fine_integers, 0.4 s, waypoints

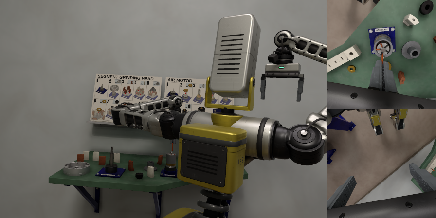R 255 -115 424, 0 0 -100, 0 100 0, 110. L 318 384 169, 1 0 -100, -23 97 0, 2. Base. Camera -714 -283 418, 81 58 -7, 58 -81 5
25480,-11511,42424,1,31414,-1,11000,31807,38351,16875,-3651,31128,51,192,0,0,0

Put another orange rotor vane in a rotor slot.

25476,-11504,42423,-1,31413,-5,11000,31801,38345,15613,-3654,31119,35,0,-22,7,-1
